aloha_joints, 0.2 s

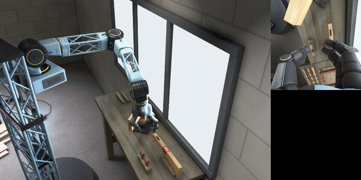R joints 13 92 -76 108 101 79 -84, 368 -558 237, 9 -1 -100, 78 -62 8, 40, tips 0 -33 176, 30 38 178, 0 31 178, -30 58 178. Torso joints 728. Camera -469 -1340 1221, 60 60 -54, 70 -72 -2
[0.219, 1.599, -1.319, 1.877, 1.759, 1.377, -1.464, 0.26, 0.000, -0.033, 0.176, 0.030, 0.038, 0.178, 0.000, 0.031, 0.178, -0.030, 0.058, 0.178, 0.728]

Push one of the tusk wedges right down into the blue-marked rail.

[0.238, 1.689, -1.314, 1.863, 1.868, 1.284, -1.620, 0.26, 0.000, -0.033, 0.176, 0.030, 0.039, 0.178, 0.000, 0.030, 0.178, -0.030, 0.059, 0.178, 0.728]
